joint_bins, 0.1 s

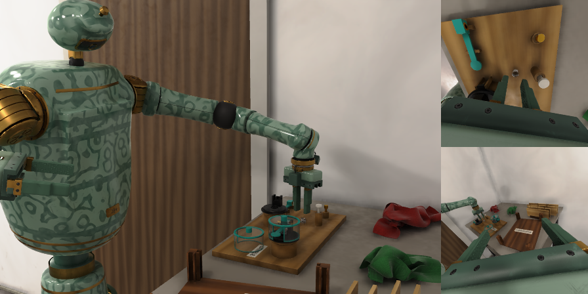R joints -44 36 69 140 -74 61 -59, 319 -367 318, 79 57 -20, 58 -81 -4, 110. L joints 78 40 -80 63 109 -97 -65, 584 339 63, -1 -1 -100, 89 -45 0, 27. Torso joints 322. Base. Camera 891 -1030 544, -37 90 -20, 93 38 -2

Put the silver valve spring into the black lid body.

128 128 128 128 128 128 128 255 128 127 128 126 127 128 125 62 128 128 128 128
